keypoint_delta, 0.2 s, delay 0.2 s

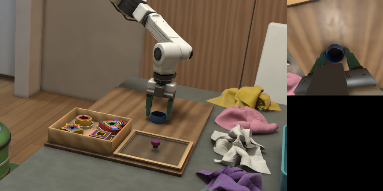R 117 603 1603, 0 100 0, -97 0 26, 65. Base. Camera 643, 3 32 95, 99 -11 0

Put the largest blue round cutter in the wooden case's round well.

R500501500491501503510501498 B500500500
